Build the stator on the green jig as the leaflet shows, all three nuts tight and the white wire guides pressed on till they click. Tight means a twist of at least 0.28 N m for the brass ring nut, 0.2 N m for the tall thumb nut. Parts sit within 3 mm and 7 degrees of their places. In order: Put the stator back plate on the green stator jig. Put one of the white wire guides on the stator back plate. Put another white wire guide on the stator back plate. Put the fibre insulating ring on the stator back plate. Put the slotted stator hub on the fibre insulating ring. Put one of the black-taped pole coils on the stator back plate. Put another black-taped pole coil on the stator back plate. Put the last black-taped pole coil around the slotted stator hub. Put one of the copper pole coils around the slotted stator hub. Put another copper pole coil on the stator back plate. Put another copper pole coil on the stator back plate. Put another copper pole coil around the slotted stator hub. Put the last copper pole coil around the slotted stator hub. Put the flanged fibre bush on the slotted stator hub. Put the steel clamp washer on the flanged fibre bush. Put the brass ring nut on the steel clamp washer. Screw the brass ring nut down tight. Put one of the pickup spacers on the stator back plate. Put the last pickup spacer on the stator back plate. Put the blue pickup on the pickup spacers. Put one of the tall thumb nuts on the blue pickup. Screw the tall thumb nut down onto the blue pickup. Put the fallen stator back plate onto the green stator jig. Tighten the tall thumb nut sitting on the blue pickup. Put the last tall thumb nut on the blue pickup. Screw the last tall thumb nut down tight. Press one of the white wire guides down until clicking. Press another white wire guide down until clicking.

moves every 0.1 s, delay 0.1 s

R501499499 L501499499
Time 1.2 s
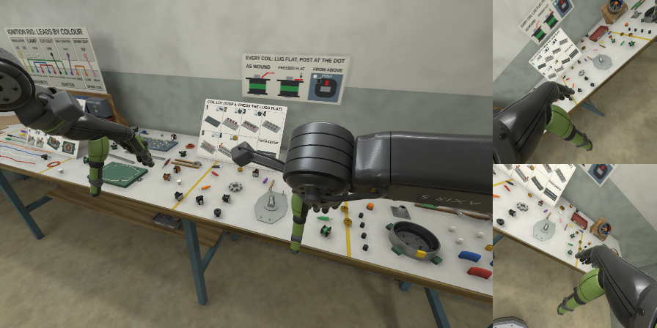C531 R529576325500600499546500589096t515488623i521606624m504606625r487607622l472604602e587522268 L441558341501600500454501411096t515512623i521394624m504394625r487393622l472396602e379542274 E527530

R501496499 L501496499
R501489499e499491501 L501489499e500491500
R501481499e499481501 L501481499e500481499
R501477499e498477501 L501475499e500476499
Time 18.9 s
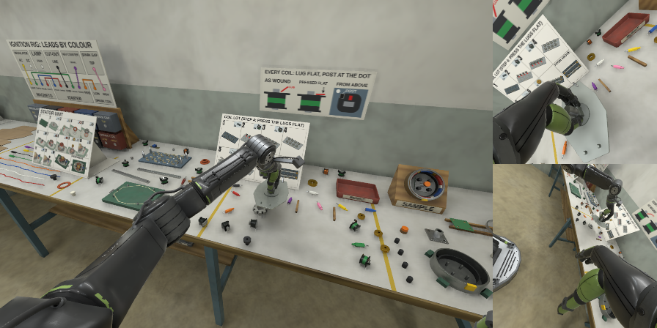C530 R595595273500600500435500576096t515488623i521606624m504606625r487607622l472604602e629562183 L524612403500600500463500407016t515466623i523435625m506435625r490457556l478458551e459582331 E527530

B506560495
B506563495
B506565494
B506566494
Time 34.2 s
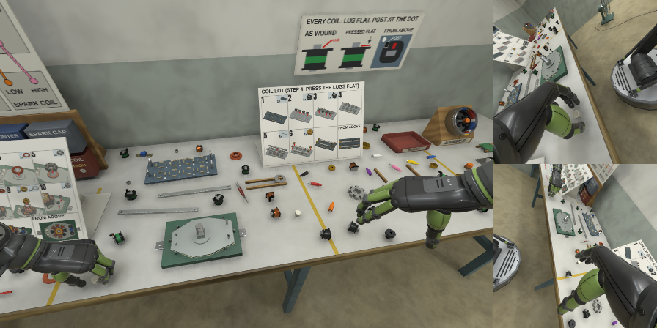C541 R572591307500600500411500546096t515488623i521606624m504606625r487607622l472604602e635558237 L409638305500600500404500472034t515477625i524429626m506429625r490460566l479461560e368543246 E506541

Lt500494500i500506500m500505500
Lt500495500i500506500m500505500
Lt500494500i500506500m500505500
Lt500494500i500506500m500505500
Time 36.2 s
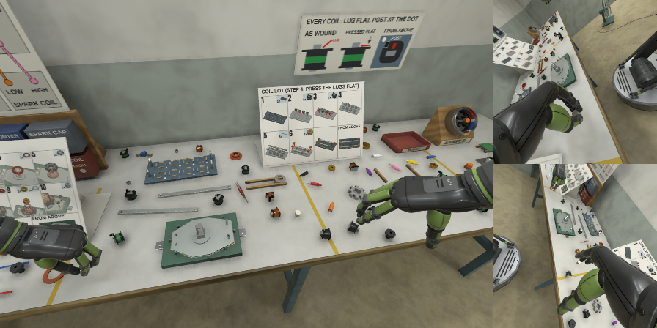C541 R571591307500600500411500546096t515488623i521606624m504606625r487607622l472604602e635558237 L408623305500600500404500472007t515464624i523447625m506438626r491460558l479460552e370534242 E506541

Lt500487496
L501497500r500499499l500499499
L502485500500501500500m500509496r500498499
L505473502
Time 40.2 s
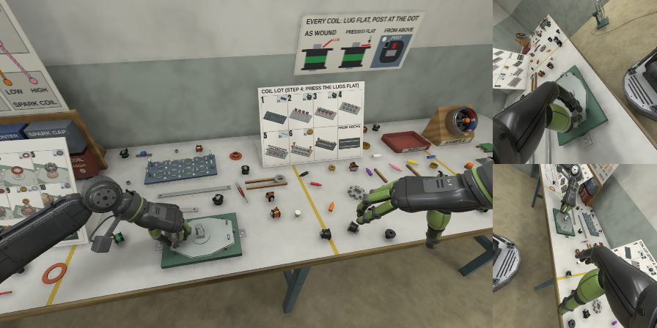C541 R571591307500600500411500546096t515488623i521606624m504606625r487607622l472604602e634558237 L453632326498600501401498484006t514464624i523447625m505438625r490457556l478458551e381588268 E506541

L499502499t500477491i499507497m500516492
L500503499m500517491
L500503499i499504498
L500503499t500477490i499501499
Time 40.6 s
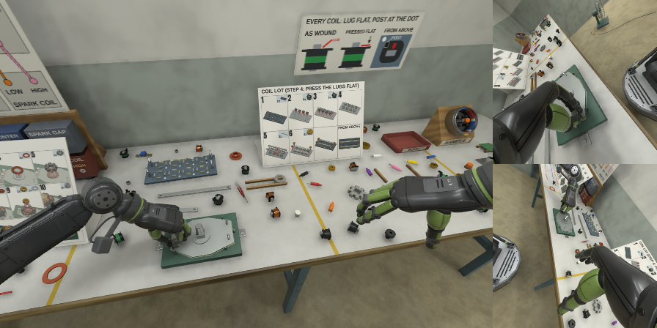C541 R571591307500600500411500546096t515488623i521606624m504606625r487607622l472604602e635558237 L453633326498600501401498484004t515463624i523451623m505438625r490457556l478458551e381588268 E506541

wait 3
L500500500
L500499500
L500498500
L500497499
L500496499
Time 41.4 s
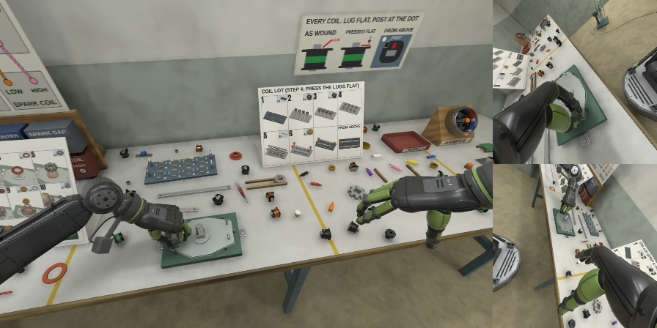C541 R571591307500600500411500546096t515488623i521606624m504606625r487607622l472604602e635558237 L453633326498600501401498484004t515463624i523450623m506438624r490457556l478458551e381588268 E506541

hold
L500497500
L500497500
hold
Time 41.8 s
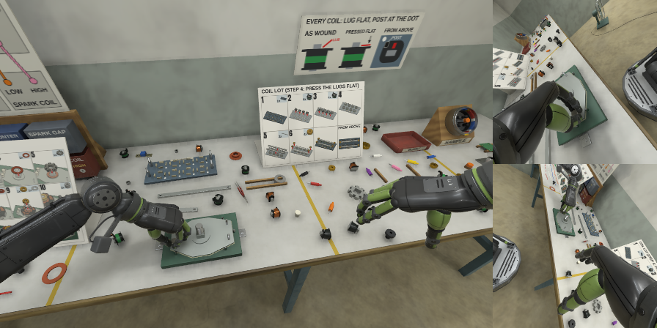C541 R571591307500600500411500546096t515488623i521606624m504606625r487607622l472604602e635558237 L453632326498600501401498484004t515463624i523450623m506438624r490457556l478458551e381588268 E506541

Lt499478491i500501500m500518491
hold
hold
L500500499
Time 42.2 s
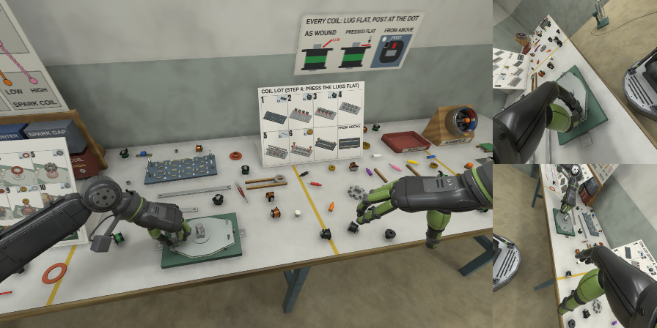C541 R571591307500600500411500546096t515488623i521606624m504606625r487607622l472604602e635558237 L453631326498600501401498484004t515463624i523449624m507438624r490457556l478458551e381588268 E506541

L500501498
L500501498
L500501499t499482494m498514494
Lt500494498i500501500m499505498
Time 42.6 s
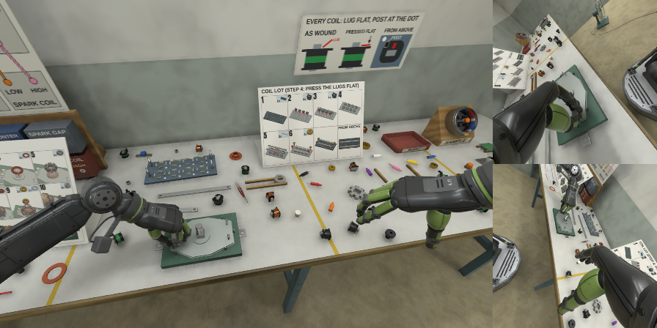C541 R571591307500600500411500546096t515488623i521606624m504606625r487607622l472604602e635558237 L453632326498600501401498483005t515463624i523450624m508438624r490457556l478458551e381588268 E506541

Lt500501500i500499500m500499500
Lt500503500i500496500m501497500
Lt500504500i501494500m501495500
Lt500509499i501486501m500491500r500502504l500502504
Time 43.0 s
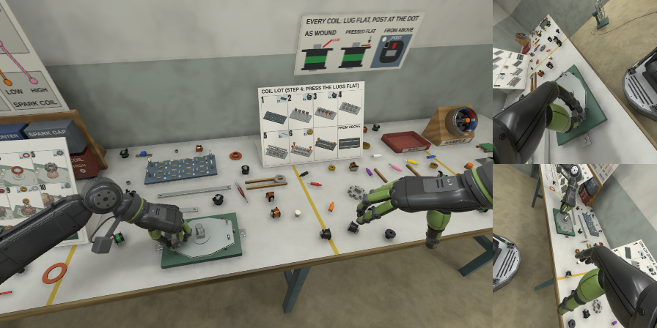C541 R571591307500600500411500546096t515488623i521606624m504606625r487607622l472604602e635558237 L453632326498600501401498484009t514466625i523449624m508436625r490457556l478458551e381588268 E506541

Lt500507500i500485502m499494501r500501504l500501503
Li500490501m499500500r500501507l501502505
Li500497500m499504500r500501505l500500503
Lt501500500r500501505l500500503
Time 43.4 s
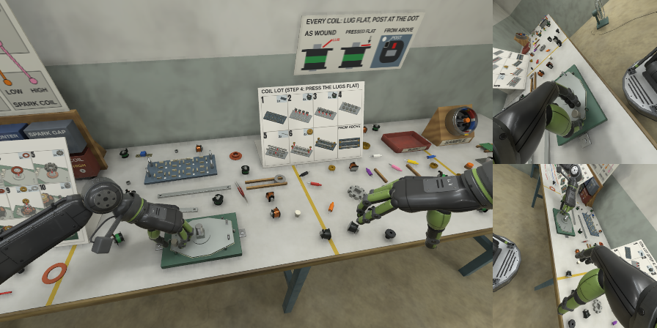C541 R571591307500600500411500546096t515488623i521606624m504606625r487607622l472604602e634558237 L453633326498600501401498484028t514473624i524433625m507429625r490459561l478460555e381588268 E506541

L500498499r500500502l500500502
Lr500500502
Ll501500501
Ll501500501
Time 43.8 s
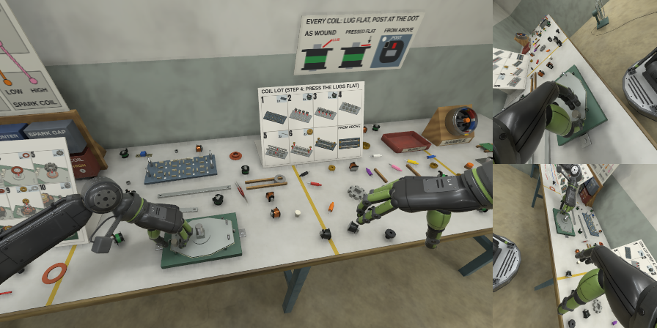C541 R571591307500600500411500546096t515488623i521606624m504606625r487607622l472604602e634558237 L453632326498600501401498484026t515474624i524433625m507432625r490460566l479460558e381588268 E506541

hold
L500498499l500501501
L500493499
L499487499
L499479500
L502471501
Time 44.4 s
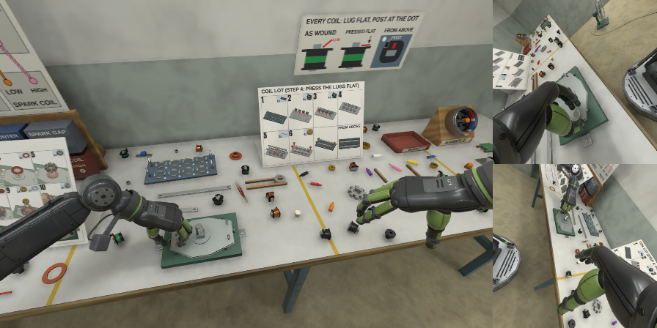C541 R571591307500600500411500546096t515488623i521606624m504606625r487607622l472604602e635558237 L453630326498600501401498484026t515474624i524433625m507432625r490460566l479461560e381587268 E506541

L509464503500499500500
L519462506t500505500i500495500m500495500
L533474510500499500500
L544487513500498500500
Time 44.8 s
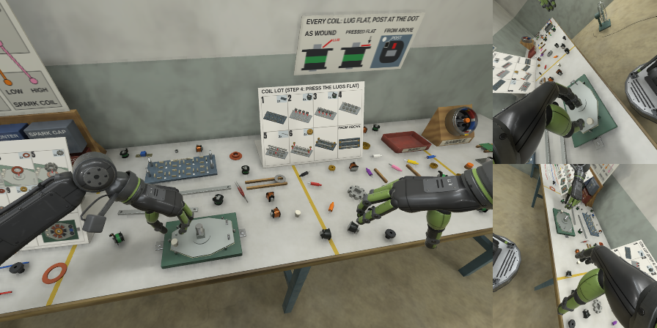C541 R572591307500600500411500546096t515488623i521606624m504606625r487607622l472604602e635558237 L457615327498600501402498483028t515475624i524432625m507431625r490460566l479461560e383585275 E506541

L549495515500498499500
L548498514500498499500
L548499514
L548499514501498500500
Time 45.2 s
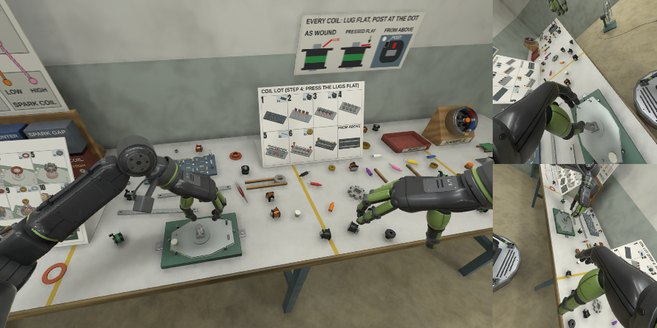C541 R571591307500600500411500546096t515488623i521606624m504606625r487607622l472604602e634558237 L477612333498600500402498480036t515478624i524428625m507427625r490460566l479461560e399591290 E506541

L548499514
L548499514500499499500
L548499514500498499500
L547499514501498499500
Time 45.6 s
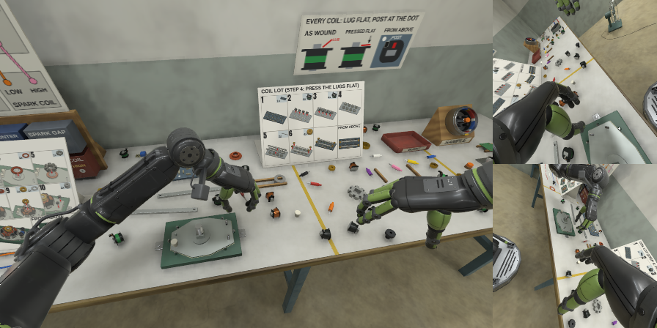C541 R571591307500600500411500546096t515488623i521606624m504606625r487607622l472604602e634558237 L499612340498600499402498478036t515478624i524428625m507427625r490460566l479461560e417593302 E506541

L547499514501498499500
L547499514501498499500
L547500514
L546504514501499499500
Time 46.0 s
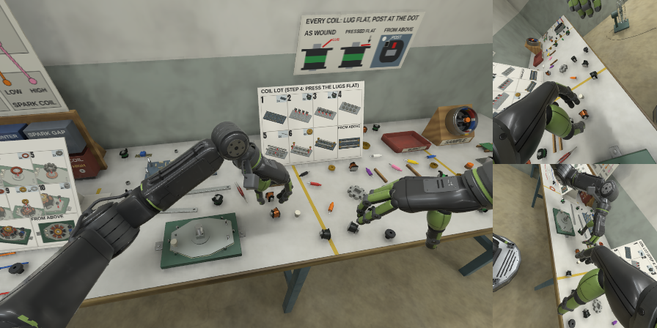C541 R571591307500600500411500546096t515488623i521606624m504606625r487607622l472604602e634558237 L521612347499600499403498475036t515478624i524428625m507427625r490460566l479461560e437591309 E506541

L542515513501498499500
L533525510501498499500
L520530506
L507528502501499499500
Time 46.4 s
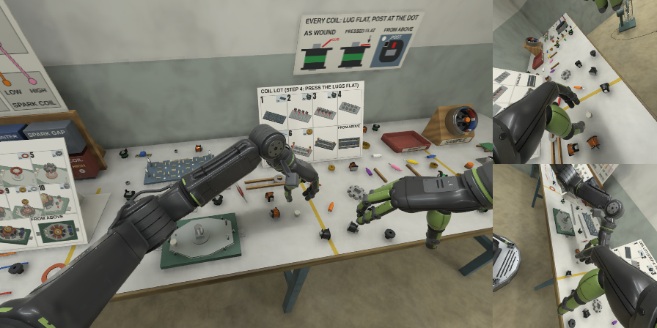C541 R571591306500600500411500546096t515488623i521606624m504606625r487607622l472604602e634558237 L539618352499600499404499473036t515478624i524428625m507427625r490460566l479461560e454589310 E506541

L500517500
L498506499500499499500
hold
L499499500
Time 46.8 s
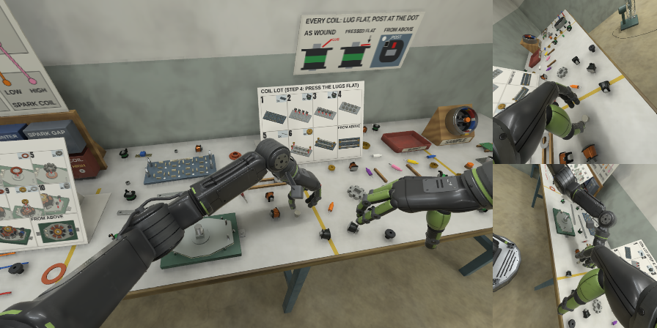C541 R571591306500600500411500546096t515488623i521606624m504606625r487607622l472604602e634558237 L542626353499600500404499472036t515478624i524428625m507427625r490460566l479461560e456592308 E506541

hold
L499500499
L498508500
L496517500
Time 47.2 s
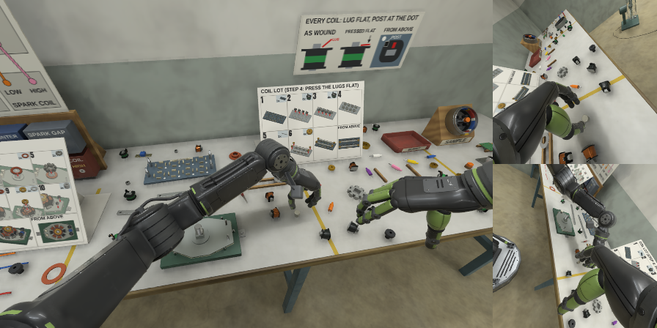C541 R571591307500600500411500546096t515488623i521606624m504606625r487607622l472604602e634558237 L542627353500600500404500472036t515478624i524428625m507427625r490460566l479461560e456592308 E506541

L497521499
L498519499
L499514499
L499508499
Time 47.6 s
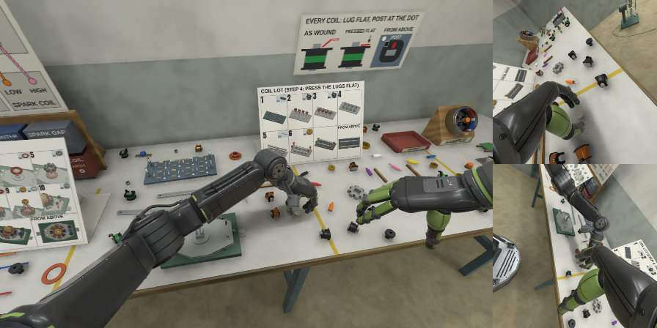C541 R571591307500600500411500546096t515488623i521606624m504606625r487607622l472604602e634558237 L541635353500600499404500472036t515478624i524428625m507427625r490460566l479461560e456595306 E506541

L499503499
hold
hold
Lt500494500i500503500m500504500
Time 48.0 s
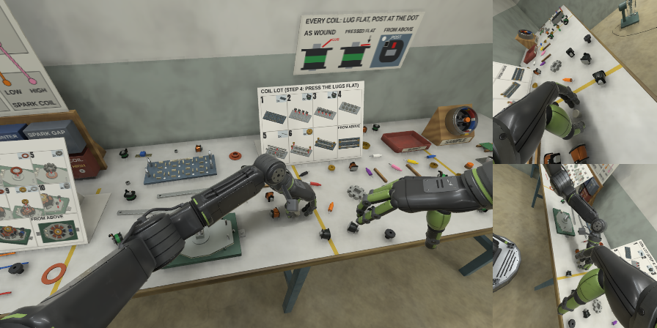C541 R571591307500600500411500546096t515488623i521606624m504606625r487607622l472604602e634558237 L541638353500600500404500472036t515478624i524428625m507427625r490460566l479461560e457596305 E506541

hold
Lt500495500i500503500m500504500
Lt500496500i500503500m500504500
Lt500496500i500503500m500504500
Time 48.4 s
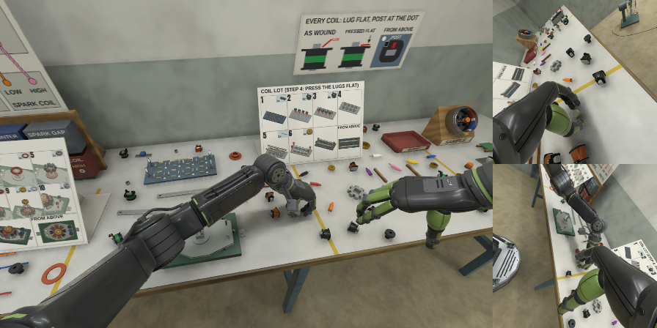C541 R571591307500600500411500546096t515488623i521606624m504606625r487607622l472604602e634558237 L541638353500600500404500472026t515472624i524431625m507432625r490460566l479461560e457596305 E506541

Lt500496500i500503500m500504500
Lt500496500i500503500m500504500
Lt500496500i500503500m500504500
Lt500496500i500503500m500505500
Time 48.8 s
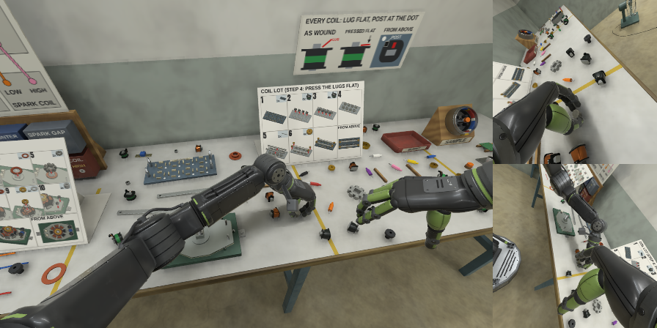C541 R571591307500600500411500546096t515488623i521606624m504606625r487607622l472604602e634558237 L541638353500600500404500472017t515468624i524435625m507437625r490460566l479461560e457596305 E506541

Lt500501500i500503501m499500500
Li500503501m500499500
Li500505500
Li500506500
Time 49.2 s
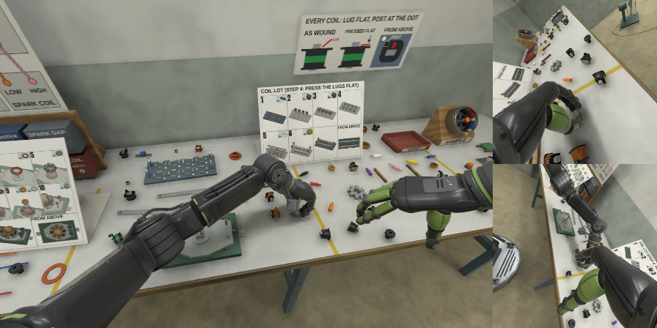C541 R571591307500600500411500546096t515488623i521606624m504606625r487607622l472604602e634558237 L541638353500600500404500472015t515468625i524439626m506437625r490460566l479461560e457596305 E506541

Li500506500
Li500506500
L499498499t500498499i499502499m500501499
L499495499t500492498i499503498m500504498r500500499l500500499
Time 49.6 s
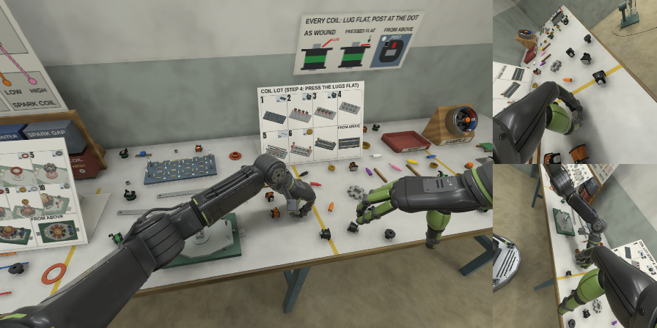C541 R571591307500600500411500546096t515488623i521606624m504606625r487607622l472604602e634558237 L541638353500600500404500472012t515468624i524447626m507437625r490460566l479461560e457596305 E506541

L499490500t500495500i500503500m500505500l501500500
L499481500t500499500i500501500m500501500
L499473499t500494498i499503498m499503498r500500498l500500499
L499469499t501488496i498504498m499506497r500500497l500500497
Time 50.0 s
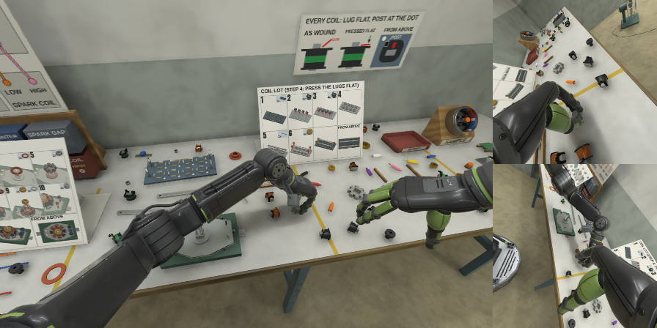C541 R571591307500600500411500546096t515488623i521606624m504606625r487607622l472604602e634558237 L541632353500600500404500472009t515467625i524449625m507438626r490460566l479461559e456595306 E506541

L499471500t501487495i499504498r500500497
L499483500t501488496i499505498m500507497r500500497l501499497
L499494499m500508497r500500497
Lt500490497i499503499m500509496r500500497l501499498
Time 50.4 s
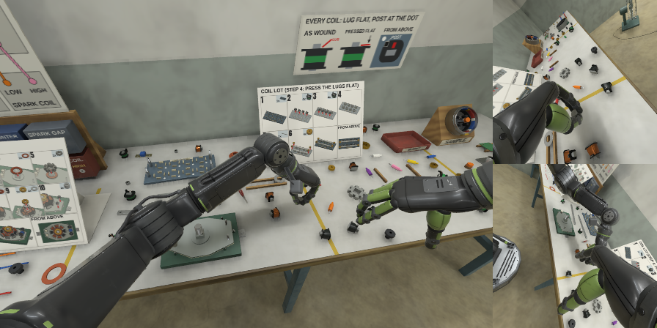C541 R571591307500600500411500546096t515488623i521606624m504606625r487607622l472604602e634558237 L541623354500600500404500472004t516463623i523451624m506437625r490460562l479460555e456591309 E506541

Li499502500r500500497l500500498
L499496499
L498485499m500510496r500499498l500500498e498491505
L494473498500501500500
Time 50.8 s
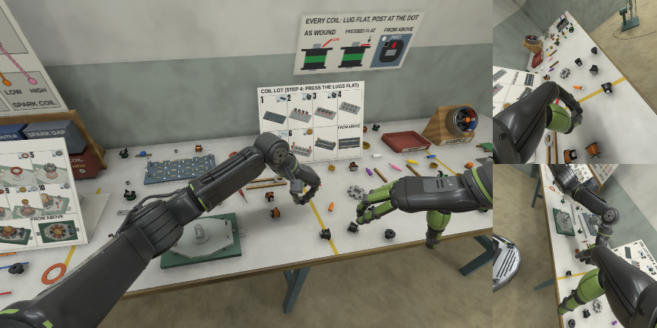C541 R571591306500600500411500546096t515488623i521606624m504606625r487607622l472604602e634558237 L541622353500600500404500472004t516464623i523451624m506438625r490460559l479460553e456591309 E506541

L481469495500502500500
L467470491t500489496i500502499r499499499l500499499
L456479490500501500500
L450491489500502500500
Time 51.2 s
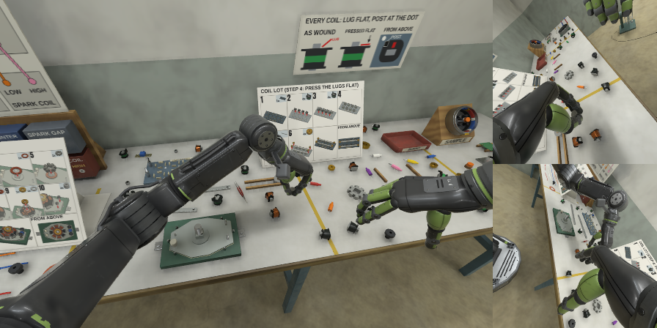C541 R571591306500600500411500546096t515488623i521606624m504606625r487607622l472604602e634558237 L531609351500600500403500474004t516464623i523452624m507438625r490459557l479459552e448587311 E506541

L448497488499502500500t499489497i500501500r500499499l500499499
L447499487499502500500
L448500487499502500500
L448500488499502500500
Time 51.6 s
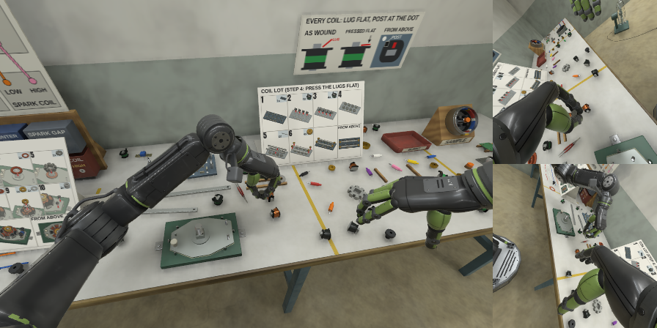C541 R571591307500600500411500546096t515488623i521606624m504606625r487607622l472604602e634558237 L509608346500600500403500477004t516464624i523451624m507438625r490458556l478458551e429590307 E506541

L448500488500502500500
L448500487500502500500
L448500487499502500500
L448500488499502501500
